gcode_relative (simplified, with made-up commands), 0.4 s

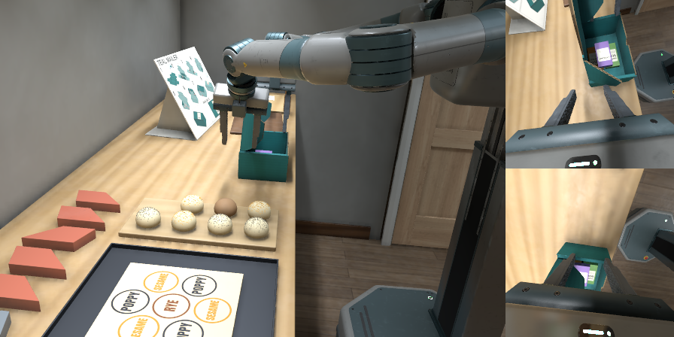R 582 -110 92, 0 21 -98, -100 1 0, 71. L 663 139 125, 3 -46 -89, -100 2 -5, 67. Base. Camera 581 1232 489, 4 -93 -37, -100 -6 5

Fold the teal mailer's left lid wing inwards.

T1 G91 G1 X-0.1 Y0.3 Z0.1
T2 G91 G1 X-2.8 Y-39.6 Z14.3 A-9.1 B-0.3 C-0.5 S50.5
